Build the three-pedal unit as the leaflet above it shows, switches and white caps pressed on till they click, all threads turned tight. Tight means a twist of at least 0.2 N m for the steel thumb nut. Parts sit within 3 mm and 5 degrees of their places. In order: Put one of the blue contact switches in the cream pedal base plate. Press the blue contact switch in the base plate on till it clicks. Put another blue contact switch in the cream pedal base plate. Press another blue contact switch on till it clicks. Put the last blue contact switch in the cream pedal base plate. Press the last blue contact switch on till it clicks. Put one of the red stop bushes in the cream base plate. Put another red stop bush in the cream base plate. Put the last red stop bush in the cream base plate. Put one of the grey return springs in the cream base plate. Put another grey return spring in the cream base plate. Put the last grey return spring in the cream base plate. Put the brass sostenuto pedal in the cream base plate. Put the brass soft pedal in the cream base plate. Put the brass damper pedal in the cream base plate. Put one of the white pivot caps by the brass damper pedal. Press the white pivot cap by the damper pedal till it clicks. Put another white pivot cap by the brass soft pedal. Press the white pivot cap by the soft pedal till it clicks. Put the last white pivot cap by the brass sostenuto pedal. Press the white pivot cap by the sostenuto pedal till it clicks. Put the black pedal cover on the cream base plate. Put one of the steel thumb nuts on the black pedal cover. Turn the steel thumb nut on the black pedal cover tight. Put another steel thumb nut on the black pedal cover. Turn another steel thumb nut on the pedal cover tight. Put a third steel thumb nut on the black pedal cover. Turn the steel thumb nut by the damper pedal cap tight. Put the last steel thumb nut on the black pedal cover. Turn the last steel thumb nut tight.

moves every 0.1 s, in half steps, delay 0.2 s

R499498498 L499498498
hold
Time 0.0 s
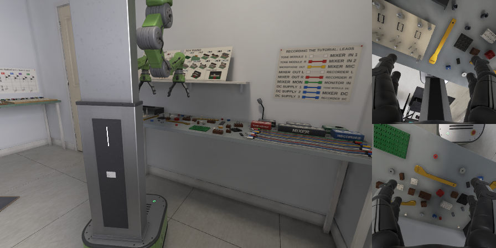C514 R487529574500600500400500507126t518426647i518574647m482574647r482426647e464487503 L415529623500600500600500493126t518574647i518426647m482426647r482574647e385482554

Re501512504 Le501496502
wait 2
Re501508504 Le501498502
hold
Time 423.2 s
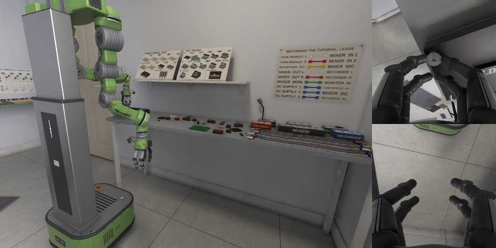C514 R443615470500600500523500597060t518462647i518538647m482538647r482462647e383533514 L357563662494600495563500422022t519519647i518481647m482489644r482511644e328496595

L510498490500406500500t500503500i500497500m500496500r500504500
L513498491500392500500t500505500i500495500m500492501r500508501
L514498495500390500500t500504500m500492501r500508501
L514500500500390500500i500498500
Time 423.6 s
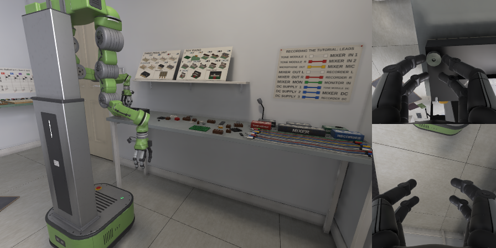C514 R443615469500600500523500597060t518462647i518538647m482538647r482462647e383533514 L359563661497600493591500458028t519522647i518478647m482483645r482517645e328497595

L514500503500388500500m500496501
L513498505502388499500
L512498507502390499500r500501500
L510500508500390500500
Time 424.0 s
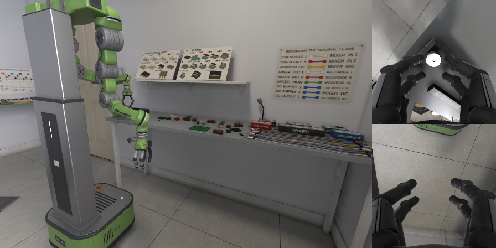C514 R443615470500600500523500597060t518462647i518538647m482538647r482462647e383533514 L363563661503600493592500539034t519525647i518475647m482476646r482524646e328501595

L508498512500388500500
L506498515500388500500
L501498516500390500500
L497500514500390500500
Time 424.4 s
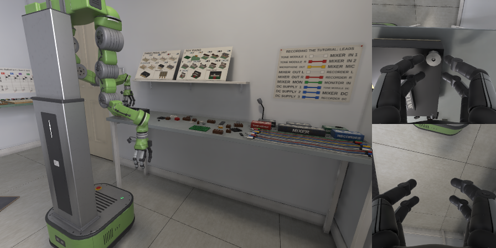C514 R443615469500600500523500597060t518462647i518538647m482538647r482462647e383533514 L365563663507600498534500594034t519525647i518475647m482475647r482524646e328505595

L493498514500388500500
L489498512500388500500
L488498511500390500500
L487500509500390500500
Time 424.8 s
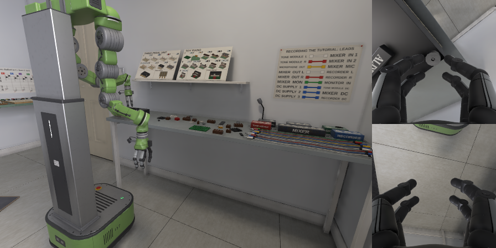C514 R443615469500600500523500597060t518462647i518538647m482538647r482462647e383533514 L365563667506600503454500589034t519525647i518475647m482475647r482525646e328508596

L485500506500388500500
L484500501500388500500
L483498500500388500500
L483498497500390500500
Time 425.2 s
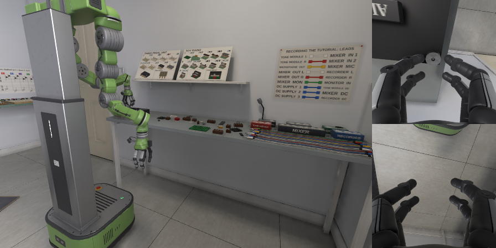C514 R443615470500600500523500597060t518462647i518538647m482538647r482462647e383533514 L362563669502600506404500526034t519525647i518475647m482475647r482525646e328510596

L483498492500390500500
L486498490501390502500
L488498486501388502500
L490500485500388500500
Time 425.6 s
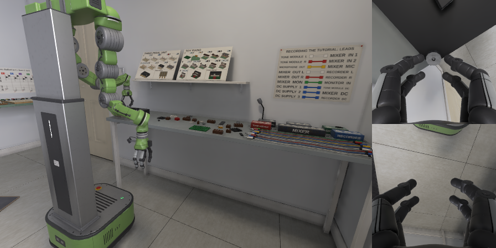C514 R443615469500600500523500597060t518462647i518538647m482538647r482462647e383533514 L358563668497600506415500447034t519525647i518475647m482475647r482525646e328512596

L493500483500390500500
L496498483500394500500t500495500i500505499m500505500r500496500
L500498486500406500500i500506499
L499498488500430500500t500495500i500506500m500505500r500496500
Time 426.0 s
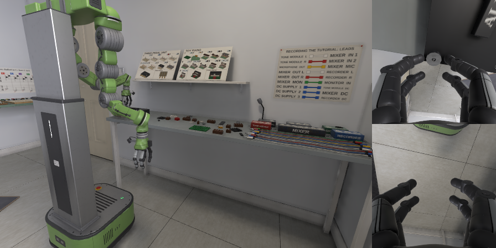C514 R443615469500600500523500597060t518462647i518538647m482538647r482462647e383533514 L356563665493600502481500402034t519525647i518475647m482475647r482524646e328513595

L500500493500464500500t500496500i500505500m500505500r500496500
Lt500497499i500504499m500505499r500496499
L499498498t500485494i500520491m500520491r500480492
Lt500476488i500534482m500532482r500468483
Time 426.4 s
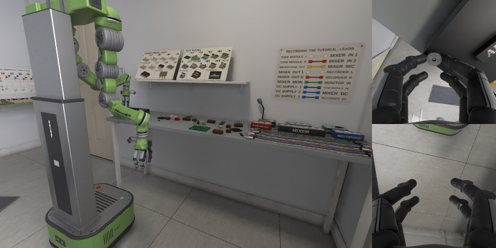C514 R443615469500600500523500597060t518462647i518538647m482538647r482462647e383533514 L356563664493600499523500403023t519520647i518480647m482482647r482520646e328513596

L498498501499512498500i500532483m500526485r500473486
L498496504499542498500t500479491i500530486m500516493r500484493
L497496509502572499500t500481492i500528487m500513494r500486494
L499496513502594499500t500482493i500527489m500512495r500488495
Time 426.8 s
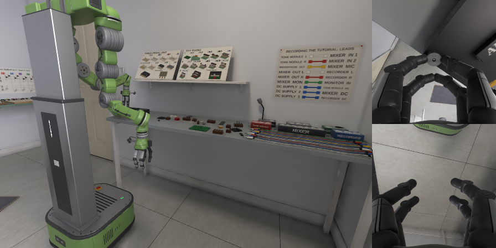C514 R443615470500600500523500597060t518462647i518538647m482538647r482462647e383533514 L356563664493600498516499401019t519517646i518482646m482495640r482506641e328513596

L502496513500606500500t499484494i500523491m500510496r500490496
L506496513500610500500t499486495i500520492m500507497r500493497
L508496512500610500500t499489496i500517494m500503499r500497499
L510496510502612499500t500492497i500512495m500499500r500501500
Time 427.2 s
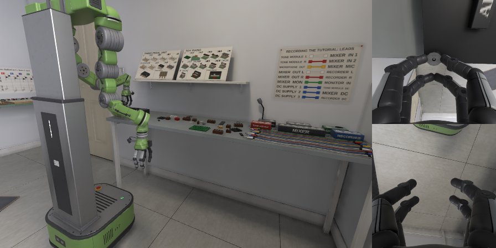C514 R443615469500600500523500597060t518462647i518538647m482538647r482462647e383533514 L357563667494600503448500415019t519517646i518482646m482495642r482506642e328513596

L512498507502612499500t500494498i500509497m500496501r500504501
L512498504500610500500t500495499i500507498m500495502r500505502
L514498500500610500500t500496499i500507498m500495502r500505502
L515498497500610500500i500508497m500498501r500502501
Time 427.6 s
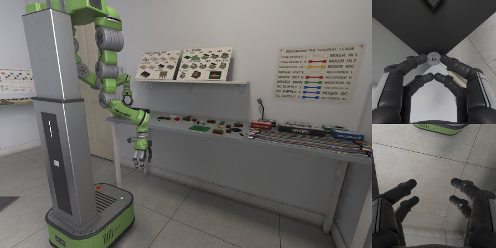C514 R443615469500600500523500597060t518462647i518538647m482538647r482462647e383533514 L360563669499600507402500481021t519517646i518481647m482492643r482509643e328512595

L514498493500612500500i500507498m500498501r500502501
L512498489499612498500t500497499m500498501
L509498489499612498500i500506499r500502501
L507498486500610500500t500498499r500502500
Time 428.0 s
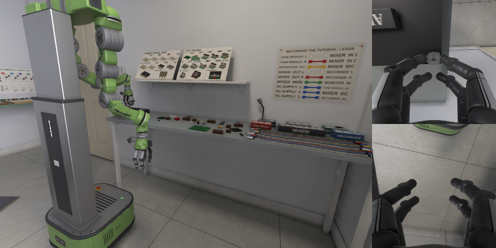C514 R443615470500600500523500597060t518462647i518538647m482538647r482462647e383533514 L363563669504600506419500559021t519518647i518480647m482489644r482512645e328510596

L506498484502612499500i500505498m500498500r500502500
L502498482502612499500r500502500
L499498484500610500500t500497499i500507497m500500499r500499500
L496498483500610500500t500493498i500512496m500506498r500494498
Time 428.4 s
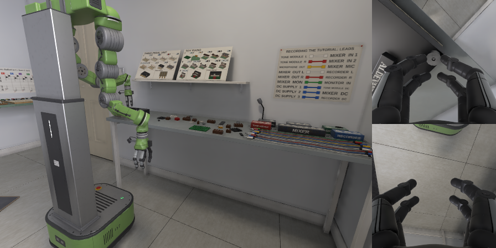C514 R443615469500600500523500597060t518462647i518538647m482538647r482462647e383533514 L365563665507600501489500599022t519518647i518480647m482487645r482515645e328509596

L492498484500612500500t500490496i500517494m500511496r500489496
L488498486500612500500t500489496i500519493m500511496r500489496
L487498487500612500500t500491496i500515494m500505498r500495498
L484498491500612500500t500493497i500512496m500499500r500501500
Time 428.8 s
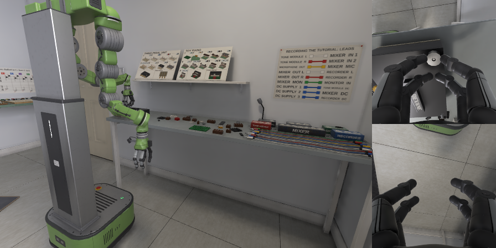C514 R443615469500600500523500597060t518462647i518538647m482538647r482462647e383533514 L364563662505600495565500576020t519517646i518481646m482493642r482508643e328506595

Re498500501 L484498494500612500500t500495498i500509497m500496501r500504501e500474500
L483498497502612499500i500508498m500496502r500504502
L483498500502610499500t500494498i500510497m500498501r500502501
L483496504500610500500t499491497i500513495m500503499r500497499
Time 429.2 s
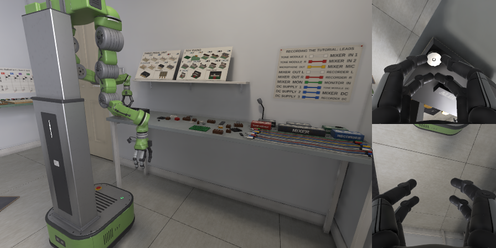C514 R443615469500600500523500597060t518462647i518538647m482538647r482462647e383534514 L361563660500600493600500503021t519518646i518481646m482492643r482509643e328502595

L485498506500606500500t500495498i500508497m500503499r500497499
L487498506500594500500t500499500i500501500m500501500r500499500
L492498503500558500500t500501500i500499500m500497501r500503501
L501498497500496500500t500501500i500498500m500496501r500504501
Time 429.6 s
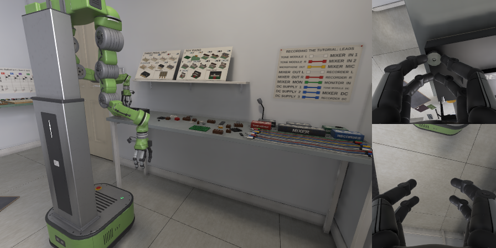C514 R443615469500600500523500597060t518462647i518538647m482538647r482462647e383534514 L358563661496600494578500438021t518518646i518481646m482493643r482509643e328498595

L505498494500440500500t500502499i500498499m500496500r500504500
L510498490500406500500t500503500i500497500m500496500r500504500
L512498492500392500500t500505500i500495500m500490501r500509501
L515500494500390500500i500496500m500489502r500510502
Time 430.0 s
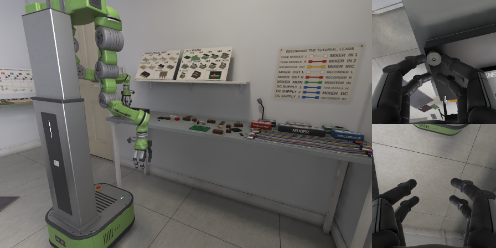C514 R443615469500600500523500597060t518462647i518538647m482538647r482462647e383534514 L358563661496600494581500441025t519520646i518479646m482489644r482512644e328498595

L516500499500390500500i500498500m500490502r500509502
L516498502500388500500m500494502r500506502
L513498505500388500500m500496501
L510500508500388500500
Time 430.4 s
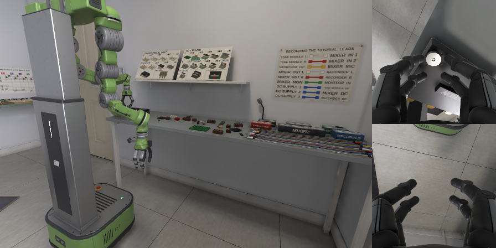C514 R443615469500600500523500597060t518462647i518538647m482538647r482462647e383534514 L362563660501600493598500519034t519525646i518475646m482478645r482522646e328502595

L510498510500388500500r500501500
L506498513500390500500
L505500514500390500500
L500498514500390500500
